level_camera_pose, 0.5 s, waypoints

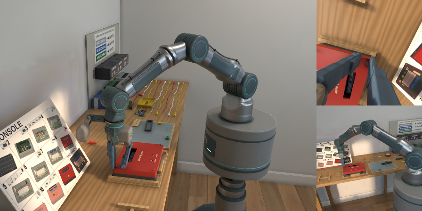R -134 603 995, -1 100 0, -99 -1 16, 22. Base. Camera 660, 1 35 94, 100 -4 0
R466651499499600500401499516022 B500500500

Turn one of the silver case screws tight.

R466651502500600500401500516022
